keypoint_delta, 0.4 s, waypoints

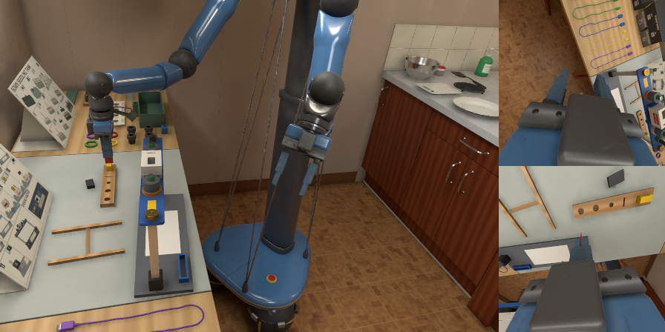R -393 618 1036, 1 100 1, -26 -1 97, 1. L 124 450 675, -30 81 -50, -94 -18 28, 51. Base. Camera 813, 4 52 85, 100 -8 0

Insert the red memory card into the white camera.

R562402408497499504499499495 L500500500 B500500500
